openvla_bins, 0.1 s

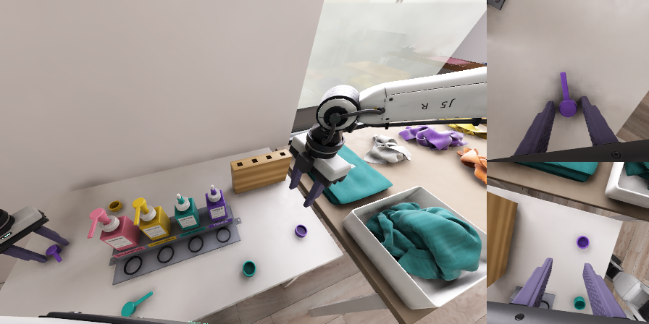R 164 90 463, 0 71 71, 42 64 -64, 54. L -611 282 520, 0 71 71, -53 60 -60, 46. Base. Camera 587, 0 -71 -70

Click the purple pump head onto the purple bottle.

128 128 128 128 128 128 108 128 128 128 128 128 128 44 128 128 128
